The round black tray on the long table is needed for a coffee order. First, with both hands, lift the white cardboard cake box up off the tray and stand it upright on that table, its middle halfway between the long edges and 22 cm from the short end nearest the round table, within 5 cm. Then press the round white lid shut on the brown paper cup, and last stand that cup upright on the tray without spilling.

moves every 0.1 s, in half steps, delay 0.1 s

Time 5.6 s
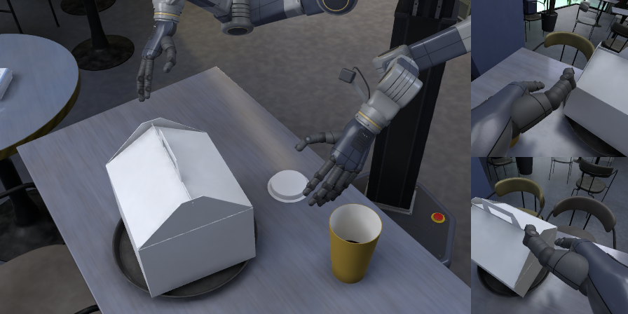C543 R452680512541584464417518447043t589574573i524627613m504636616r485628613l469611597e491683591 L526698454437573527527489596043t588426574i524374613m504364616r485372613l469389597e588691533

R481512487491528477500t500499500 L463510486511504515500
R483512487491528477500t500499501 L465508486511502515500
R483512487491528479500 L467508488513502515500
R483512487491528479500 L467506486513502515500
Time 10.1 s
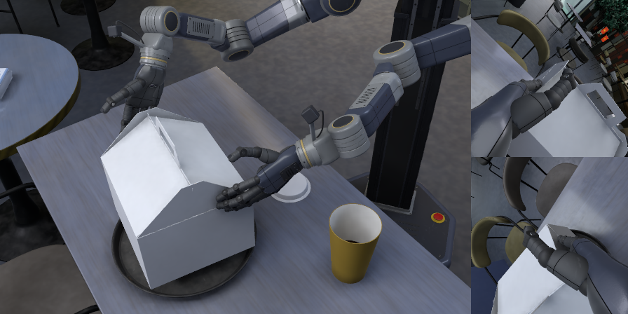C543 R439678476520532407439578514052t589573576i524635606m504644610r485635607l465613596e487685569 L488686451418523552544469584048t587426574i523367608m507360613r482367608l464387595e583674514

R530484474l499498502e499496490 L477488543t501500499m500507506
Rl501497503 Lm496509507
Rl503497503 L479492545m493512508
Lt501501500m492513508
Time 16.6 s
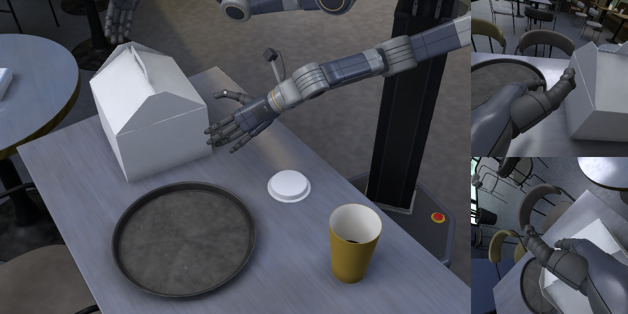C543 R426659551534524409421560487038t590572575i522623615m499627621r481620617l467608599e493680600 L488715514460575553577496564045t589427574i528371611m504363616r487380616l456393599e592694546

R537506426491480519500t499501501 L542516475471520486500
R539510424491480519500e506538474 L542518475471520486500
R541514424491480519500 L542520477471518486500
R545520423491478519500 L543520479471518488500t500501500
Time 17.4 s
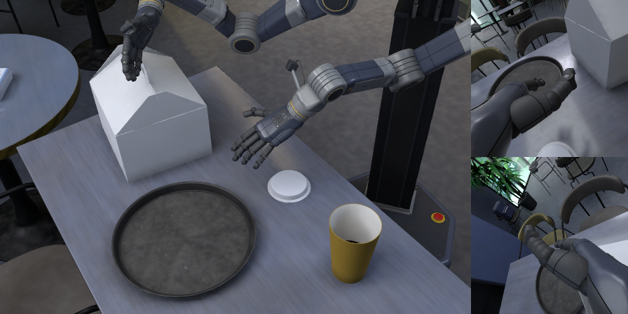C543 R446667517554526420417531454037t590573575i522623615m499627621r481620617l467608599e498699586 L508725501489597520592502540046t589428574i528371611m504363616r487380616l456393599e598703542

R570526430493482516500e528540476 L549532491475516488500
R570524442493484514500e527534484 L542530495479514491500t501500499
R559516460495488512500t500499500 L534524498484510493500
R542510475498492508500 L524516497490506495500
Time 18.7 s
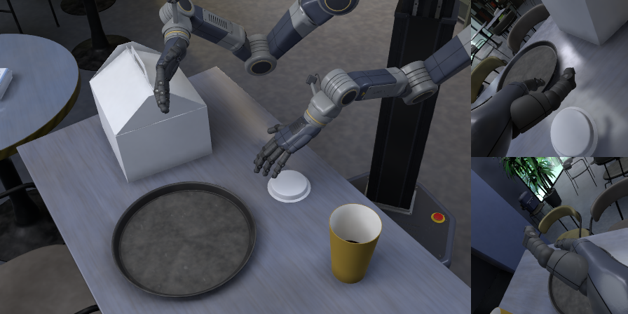C543 R464674500562529427422516440038t588573575i522623615m499627621r481620617l467608599e505708581 L520734498500600500596500527046t590428575i528371611m504363616r487380616l456393599e606711542

Rt500501499 Lt478571536i494499497m500506496r500494493l505491494
Rt500501499 Lt444578526i495500497m500507495r500491491l506486489
Lt429561505i497500497m500499493r501494494l508489491
Rt501500499 Lt450536493m500499496r500495495l507491491
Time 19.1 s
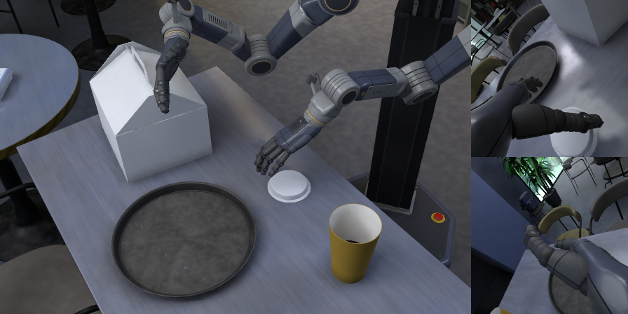C543 R464674500562529427422516440036t588574574i522623615m499627621r481620617l467608599e505708581 L520734498500600500596500527096t555512616i522371608m504371612r487372608l462382591e606711542

Lt474516491l506495494
hold
hold
Rt501499500 Lr500500499
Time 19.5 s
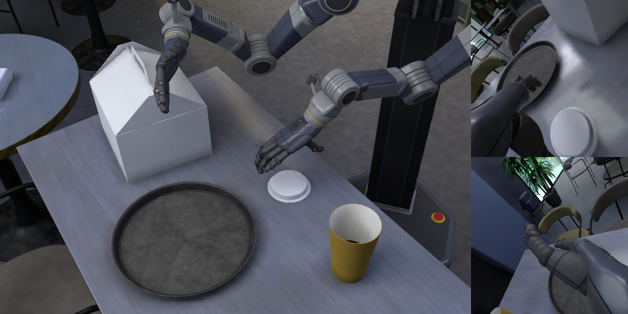C543 R464674500562529427422516440036t589574573i522623615m499627621r481620617l467608599e505708581 L520734498500600500596500527096t516536607i521370607m504369609r487369605l469377586e606711542

Rt506482512i500502499m501501499r500501500
Rt501454528i500504496m502504495r502503497l500503498 Lt500500499
Rt479430537i500505493m504498494r504506493l501507494
Rt446422527i499506493m504502491r505508490l502511490
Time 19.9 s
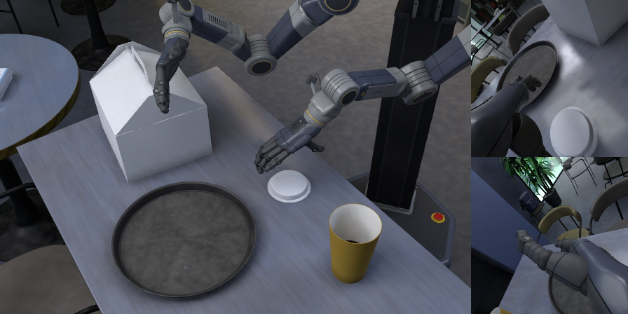C543 R464674500562529427422516440071t593542595i522626614m501629618r482622615l467610598e505708581 L520734498500600500596500527096t515537606i521370607m504369609r487369604l470377586e606711542

Rt430437506i499502495m503501493r504505494l502513487
Rt449463494i500502497m501503494r502505494l502511489
Rt473484490m500502496r501503497
Rl501503497
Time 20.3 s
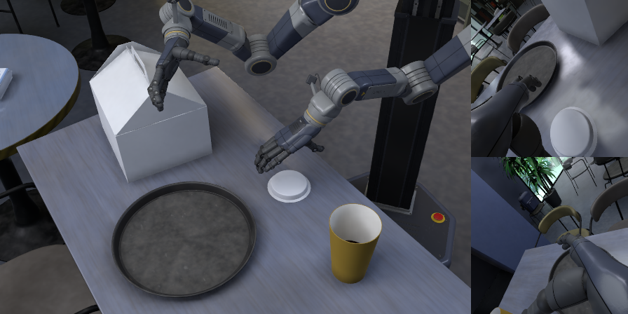C543 R464674500562529427422516440096t521466610i521629608m504629610r487629606l469623585e505708581 L520734498500600500596500527096t516537606i521370607m504369609r487369604l470377586e606711542

hold
Rt496500499 L502500500t500497503i500503503m500505503r500503503l502504504
Rt499500499 L502512500t500489509i500512510m500513510r500512510l502511511
L502526500t500488510i500512510m500513510l501505506
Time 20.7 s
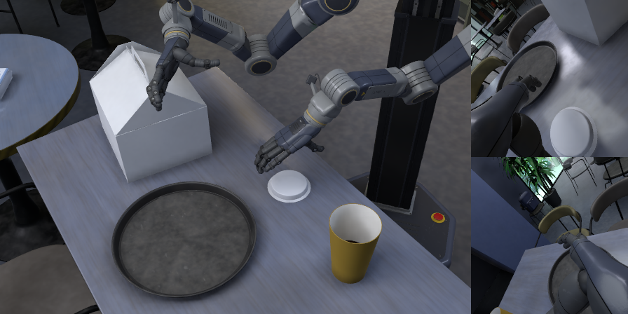C543 R464674500562529427422516440096t514464607i521630607m504631608r487631605l470624585e505708581 L520734498500600500596500527096t515535608i521372609m504372611r487371606l471380590e606711542

L502538500t500491507i500511508m500508506r500511508l500504504
L502546498t500494504m500505503r500505504
L502546500t500498502i500503501m500502500r500503502
L502540500t500506496i500501500m500501501
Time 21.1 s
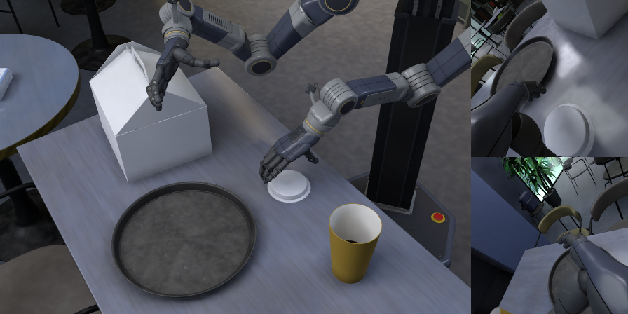C543 R464674500562529427422516440096t515464606i521630607m504631608r487631605l470624585e505708581 L520744498500600500596500527096t515523617i521385619m504384619r487384616l472387596e609714541

L502532500t500501499e504502502
L502528500t500497501
L502522502t499497502
L504516500t500496502m500502500
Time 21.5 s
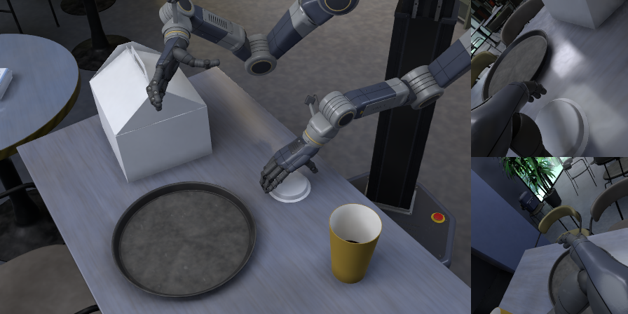C543 R464674500562529427422516440096t515464606i521630607m504631608r487631605l470624585e505708581 L520751498500600500596500527096t515522617i521386619m504384620r487384616l472387596e611715541

Lt500489503i500506502m500504501
L502500500t500499500i500500501m500500501
Lt500498501i500499500m500500501
Lt500505498i500497499m500498499
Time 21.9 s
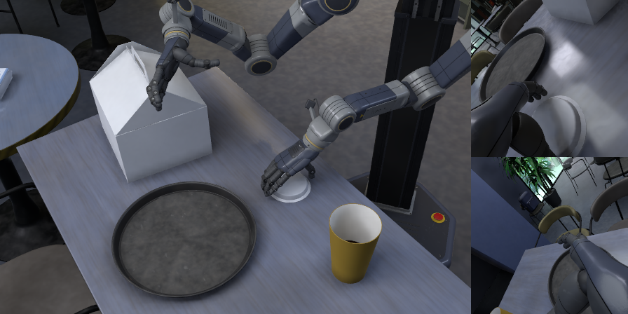C543 R464674500562529427422516440096t515464606i521630607m504631608r487631605l470624585e505708581 L520753498500600500596500527096t515518619i521386619m504386621r487384616l472387596e611715541

Lt500503499m500499499
hold
Lt500495504i500507505m500508505r500507504l500507505
Lt500490506i500511506m500512505r500512505l500510507
Lt500487505i500515505m500512504r500511504l500509506
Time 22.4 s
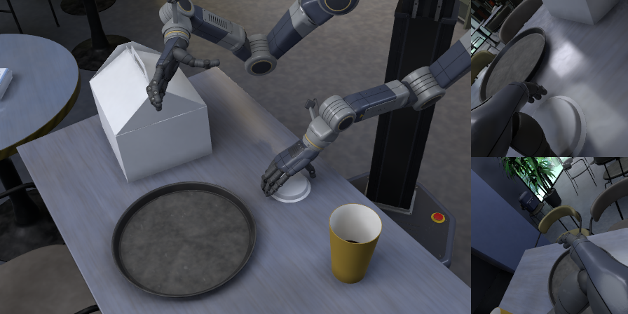C543 R464674500562529427422516440096t515464606i521630607m504631608r487631605l470624585e505708581 L520753498500600500596500527096t515516622i521391623m504392624r487391620l472393601e611715541

Lt500488503m500511501r500510502l501509505
Lt500497501i500501500m500506500r500507501l501502501
Lt500502499i500497499m499500500r500505500l500503502
Lt500494502i500499500m500500501l500502501
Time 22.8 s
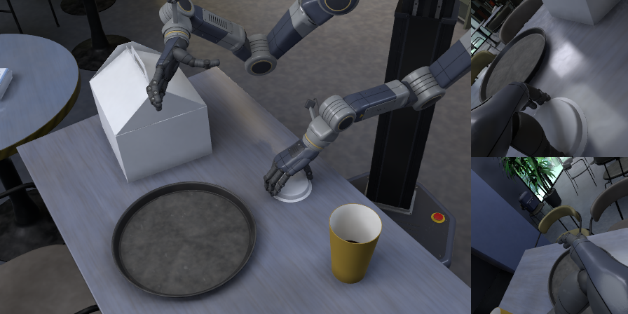C543 R464674500562529427422516440096t515464606i521630607m504631608r487631605l470624585e505708581 L520752498500600500596500527096t515513623i521400626m504400625r487402622l472400604e611715541

Lt500486503i500502501m500502501
Lt500482503i500506501m500505500
Lt500485503i500507502m500506500
Lt500483504i500512502m500511500r500504500l500502501
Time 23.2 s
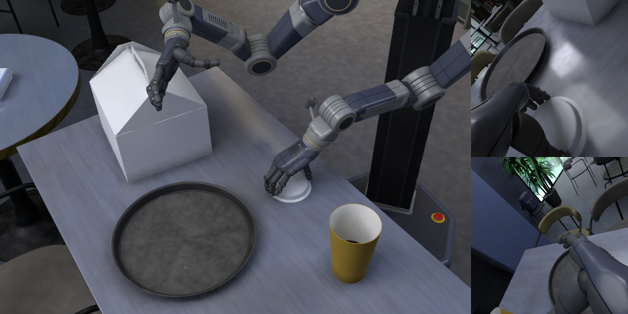C543 R464674500562529427422516440096t515464606i521630607m504631608r487631605l470624585e505708581 L520752498500600500596500527096t515509624i521398626m504398625r487403621l473404606e611715541

Lt500482504i499513502
R510504495 L504490500
R525516484 L506466498t501480504i500510501
R542530471498498502500 L506438494
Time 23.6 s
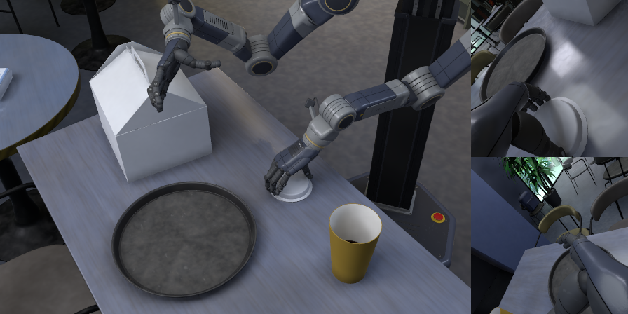C543 R466676499562529427422516440096t515464606i521630607m504631608r487631605l470624585e507710580 L520749497500600500596500527095t515510624i521401626m504400625r487406621l472406607e610715541

R557542459498496504500 L511418485500496500500
R565550450498496504500 L518412473500492500500
R567552448498496504500 L520412461500488500500e466472498
R569552448498496504500 L525418453500486500500
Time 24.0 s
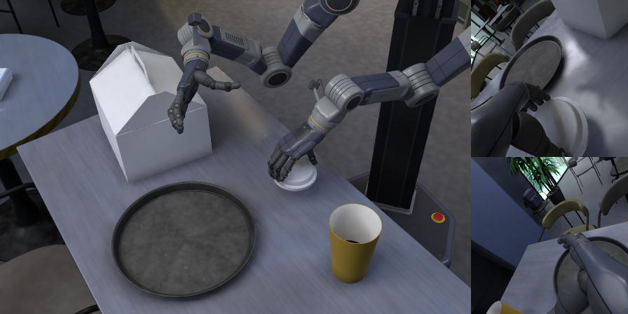C543 R479687488564530429423513437096t515464606i521630607m504631608r487631605l470624585e518718576 L523731491500600500595501532095t516510624i521400625m504400625r487406621l472406607e605710541

R569552448498496506500 L529424446500484500500
R569550448498494506500e551526489 L532432438500482500500t499481504r500501500
R569548448498494506500e547520491 L532438430500482498500
R567548448498494506500e547518489 L535444424500480498500
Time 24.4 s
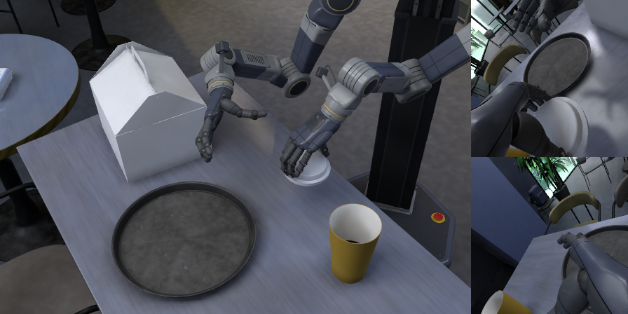C543 R495699476565531431426509434096t515464606i521630607m504631608r487631605l470624585e530725573 L529715478500600500590500545095t515510624i521401625m504400625r487406621l472406607e598704536

R567546448498494506500e545516489 L537450420500480500500
R569546448498496504500e543514491 L537456418500480500500
R569544448498496504500 L537462416500480500500
R567544448498494506500 L537468414500480500500
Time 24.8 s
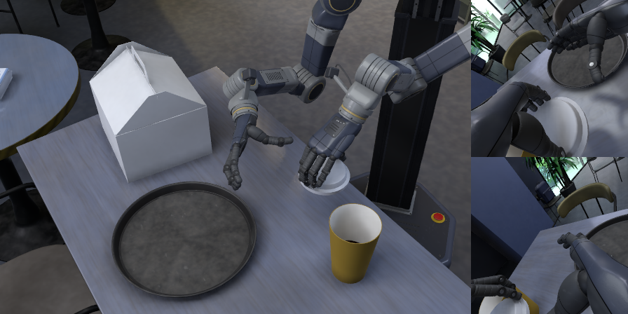C543 R509709464567532433428505431096t515464606i521630607m504631608r487631605l470624585e539728571 L537706459500600500581500558095t515510624i521401625m504400625r487406621l472406607e592697527

R569544448498494506500 L538472412498480500500
R569544448500496504500 L538478412498480500500e489472451
R569542450500498504500 L535484418498482500500e491472453
R561534456498498504500 L530490430500486502500
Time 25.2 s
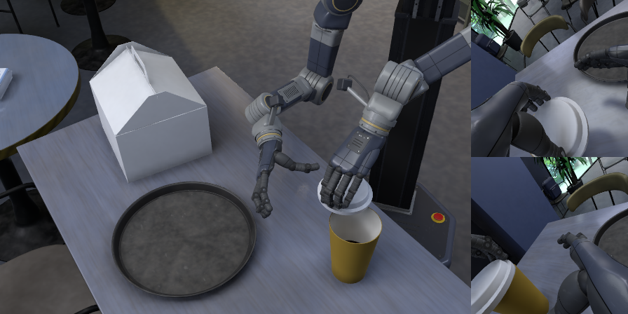C543 R524719453568534435431502428096t515464606i521630607m504631608r487631605l470624585e544729569 L545701440500600500572500569095t515510624i521401625m504400625r487406621l472406607e589691516

R548526465498498504500 L523496447500490502500
R531516478 L514496467
R516506493 L509498487498498500500
R506500500500500500500
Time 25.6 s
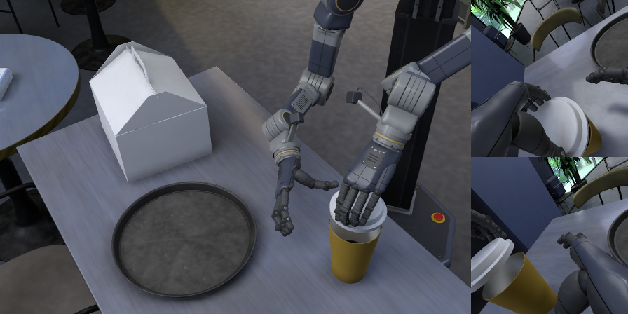C543 R532723447568535436432500427096t515464606i521630607m504631608r487631605l470624585e544729569 L548700431500600500569500573095t515510624i521401625m504400625r487406621l472406607e589689510

R502498502
hold
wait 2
R500498502
hold
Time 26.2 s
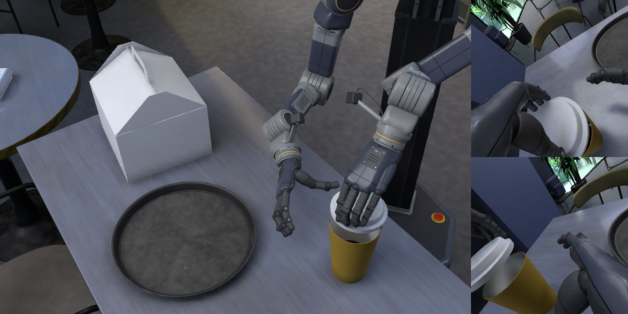C543 R531723447569534436432500427096t515464606i521630607m504631608r487631605l470624585e544729568 L548701431500600500568500573095t515510624i521401625m504400625r487406621l472406607e590690510

hold
R502500500 Lt499482504i499511502m501508500
hold
hold
L500506500
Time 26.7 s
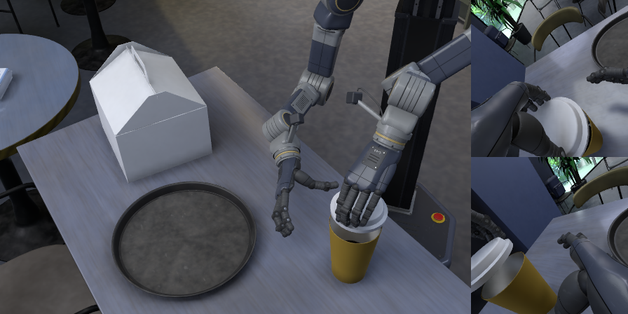C543 R531724447569535436432500427096t515464606i521630607m504631608r487631605l470624585e544729568 L548701431500600500568500573095t515510623i521401626m504401625r487406621l472406607e590690510

L498516498
L500524496
L500528498
L500526500
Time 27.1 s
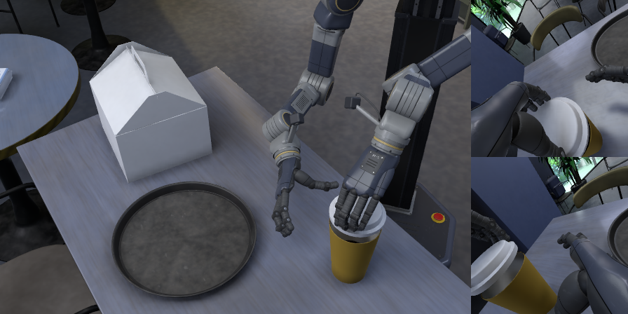C543 R531724447569535436432500427096t515464606i521630607m504631608r487631605l470624585e544729568 L547705431500600500568500573095t515510623i521401626m504401625r487406621l472406607e591692511

L502522502
L502518502
L502516500
L504512500
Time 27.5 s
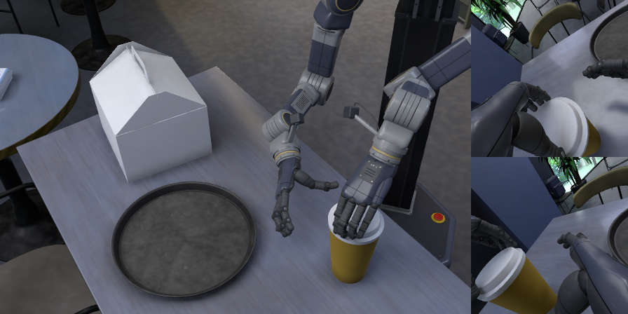C543 R531724447569534436432500427096t515464606i521630607m504631608r487631605l470624585e544729568 L547710431500600500568500573095t515510624i521401626m504401625r487406621l472406607e592694512

L506510502502500498500
L506514502t500482504r501503500
L506520502
L508524504502500498500
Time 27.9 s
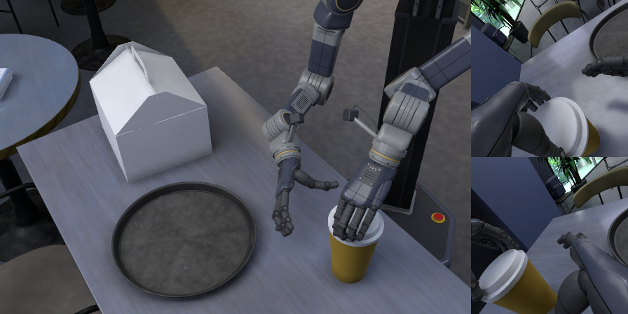C543 R531724447569534436432500427096t515464606i521630607m504631608r487631605l470624585e544729568 L547711431500600500568500573095t515511623i521401626m504400625r488406621l472406607e592695511

L508524504502500496500
L508526504t501480504i499510501r500503501
hold
hold
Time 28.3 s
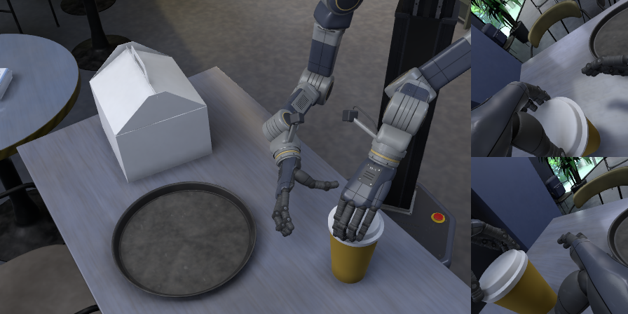C543 R531724447569534436432500427096t515464606i521630607m504631608r487631605l470624585e544729568 L547711431501600499568500573096t515511623i521400625m504400625r488406621l472406607e593695511

L504512500
L502500500t500483504i500508502m500508501r500502500
L502492500t500485503m500507501e492486498
L502484500t500486503i500507501
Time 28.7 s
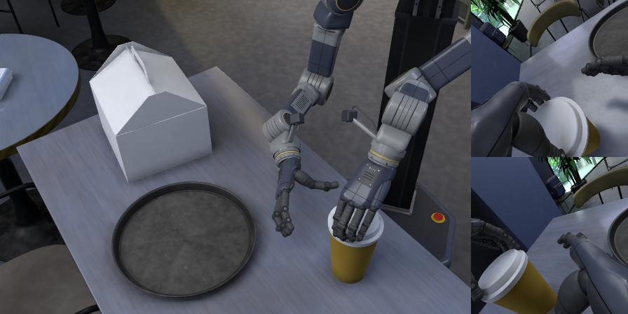C543 R531724447569535436432500427096t515464606i521630607m504631608r487631605l470624585e544729568 L547711430502600501568498573095t515510624i521400625m504400625r487407622l472406607e592693511

L502478502t500488503i499506501m500506500
L504476502t500490503
L504476502t500495501i500502500r500501500l500501500
L502478500t500505498i500496499m500496500r500493500l500495498
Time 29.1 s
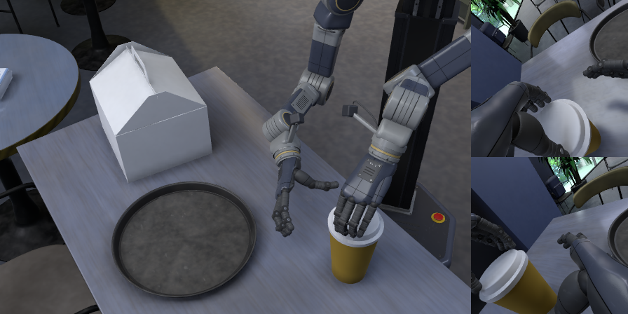C543 R531723447568534436432500427096t515464606i521630607m504631608r487631605l470624585e544729568 L547707431502600501568498573079t515499626i521406626m504406625r487408622l473406607e590691510

L502486500
hold
hold
hold
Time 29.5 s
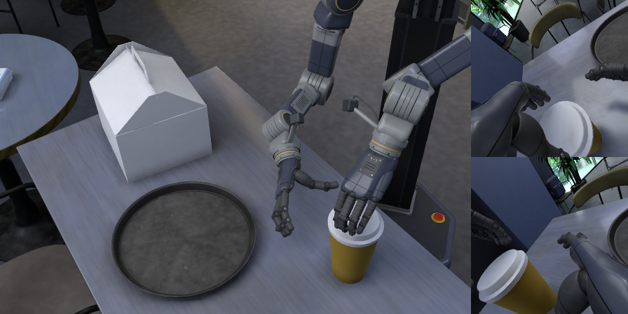C543 R531724447569534436432500427096t515464606i521630607m504631608r487631605l470624585e544729568 L547704430502600501568498573088t515505624i521402625m504402625r487401622l472401605e590690510

hold
hold
R506500498t500505505i500493506m500494506r500494505l502494506 L514478507498500504500t500505499i500498500m500494500r500495500l500496498
R513504491t500512510i500487510m500488510r500488510l502491510 L529458514494500508500t500512496i500487496m500486497r500486497l500492495
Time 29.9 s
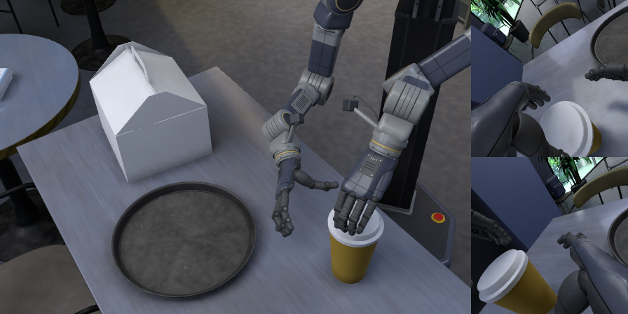C543 R531724447568534436432500427096t515464606i521630607m504630608r487630605l470624585e544729568 L548704431502600501568498573089t515505624i521402625m504401625r487401622l472401605e590690510

R532512474m500488509r500489509l501495506 L549458525485500515500t500515494i500484494m500485495r500486495l500488492
R547520459t500508506m500494504r500495504l500497503 L564472534479500521500r500490496
R549524457t500500501i500499500m500500499r500498502 L570482536477500523500i500495497l499493495
R542522463t500499499i500497501m500499500 L566488534479500521500r500498499
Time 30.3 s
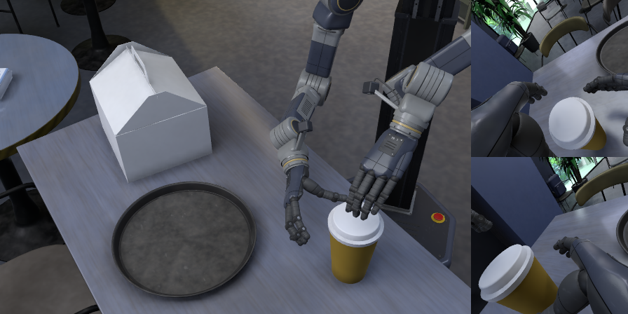C543 R538727440569535436432500427096t515476617i521617617m504619618r487619614l472615594e541728565 L558696436489599488567517572096t515520619i521386620m504386621r487385617l473390598e595700519

R536518468i500500501m500499501 L558492530483500517500e532544536
R532514472t500502501r500499500 L551492525485500515500
R528512476t500504502i500499501m500499501 L543490521489500511500
R523510481t500501501i500499500 L533490518494500508500
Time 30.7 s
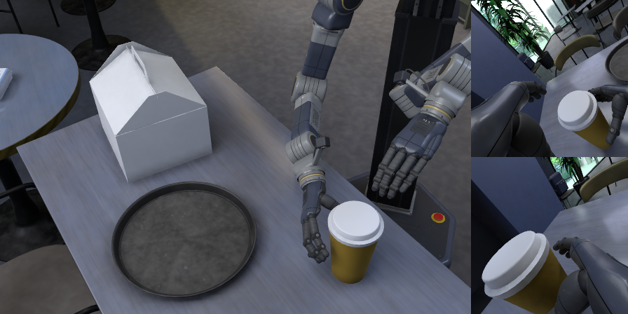C543 R546731433569535436432500427096t515476616i521617618m504618618r488618615l472614595e538727561 L570694442476594474564535568096t515521618i521385619m504385620r487384616l472389597e602709525

R513504491 L519494511496500504500
R504500498i500501499
hold
hold
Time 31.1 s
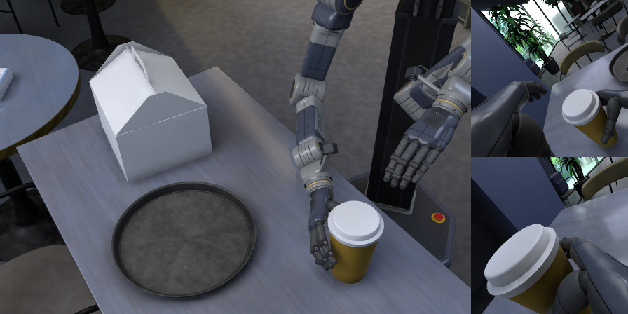C543 R548732431569535436432500427096t515477617i521616617m504617618r488618615l472614595e538727560 L573693443474592472563539567096t515521618i521385619m504385620r487384616l472389597e603710526

hold
hold
Rt500508505i500493505m500492505r500492505l500492506
Rt500512507i500489507m500489507r500488507l500489508
Ri500488506m500488505r500488505l500490507
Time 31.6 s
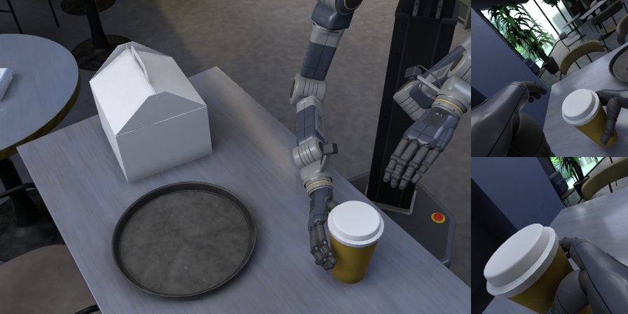C543 R548732431569535436432500427096t515480620i521614620m504613622r488613618l472610599e538727560 L573693443474592472563538568096t515521618i521385619m504385620r487384616l472389597e603710526

Rt500513503i500486504m500488502r500488502l501490506
Rt500512502i500499500m500489501r500488500l501492504
Rt500497499i500504499m500487500r500488500l501491504
Rt500492498m500493501r500488500l500492503
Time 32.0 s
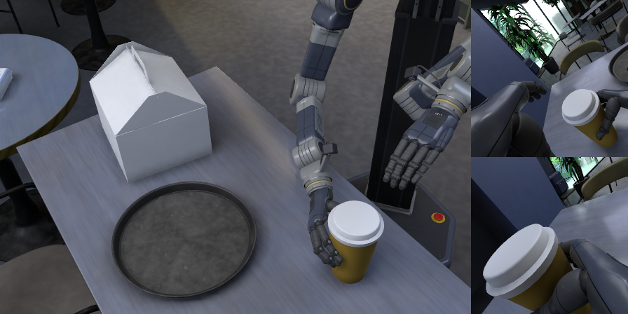C543 R548733431569535436432500427094t515493624i521605624m504599625r488597621l472597606e538727560 L573693443474592472563538567096t515521618i521385619m504385620r487384616l472389597e603710526

Rt500501500i500489503m500499500r500499500l500499501
Rt501516503i500484504r500504500
Rt501524504i500483503m500501500r500505500
Rt501519503i500490501m500496500r500497500
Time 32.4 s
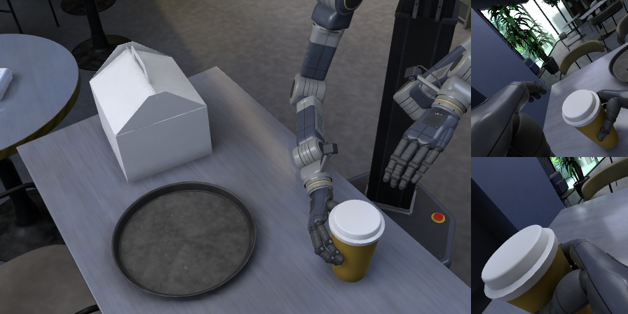C543 R548733431569535436432500427092t515491623i521599626m504597625r487595621l472594607e538727560 L573693443474592472563538567096t515521618i521385619m504385620r487384616l472389597e603710526

Rt501524504i500485500m500489499r500497500l500496502
R500494500r500497500l500495502
R500490500t500521504m500491500r500497500
R502482502
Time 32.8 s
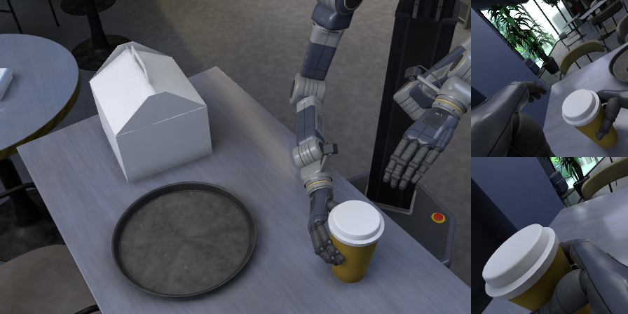C543 R548732431569535436432500427089t515492624i521597625m504596625r487594621l472590609e538727560 L573693443474592472563538568096t515521618i521385619m504385620r487384616l472389597e603710526

R504474502
R504466502
R500462502
R500464502
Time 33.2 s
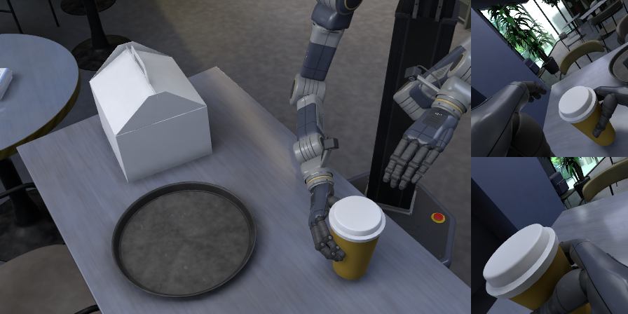C543 R548727431568535436432500427090t515492624i521598624m504597625r487594621l472589609e538727559 L573693443474592472563538567096t515521618i521385619m504385620r487384616l472389597e603710526

R502468502
R502478502
R502488502
hold
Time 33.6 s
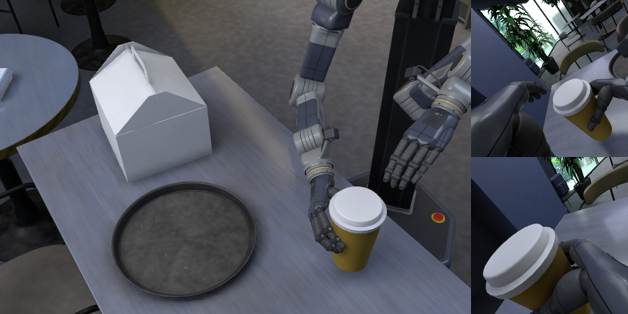C543 R548721431568535436432500427090t515492624i521598624m504597625r487594621l472589609e537727558 L573693443474592472563538567096t515521618i521385619m504385620r487384616l472389597e603710526

hold
hold
R486496503500504500500
R467494508500510500500
